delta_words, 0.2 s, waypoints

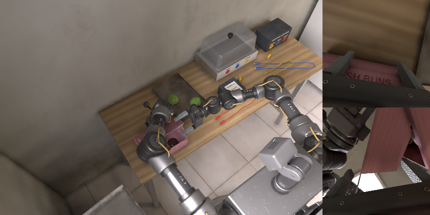R 28 1199 656, -85 14 -50, 26 95 -17, 110. L -106 1292 739, -18 95 27, 84 0 55, 100. Base. Camera 1362, -5 84 54, 100 6 0

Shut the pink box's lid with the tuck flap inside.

R right 5 up 6 near 6 tipaway 8 ccw 1 tipleft 6 L right 0 tipaway 0 B500500500
